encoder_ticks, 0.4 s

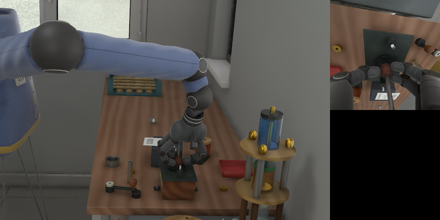R joints 118 48 -122 101 -67 35 -46, 736 -284 98, -17 33 -93, -98 -19 11, 22, tips 0 -22 159, 15 23 161, -15 22 161. Torso joints 530. Base. Camera 702 -1703 737, -1 95 -31, 100 3 6
3391,2599,660,3199,1290,2450,1526,22,0,-22,159,15,23,161,-15,22,161,530,0,0,2048

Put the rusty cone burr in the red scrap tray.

3383,2652,698,3248,1322,2383,1751,6,0,-1,145,15,3,150,-15,2,149,531,0,0,2048
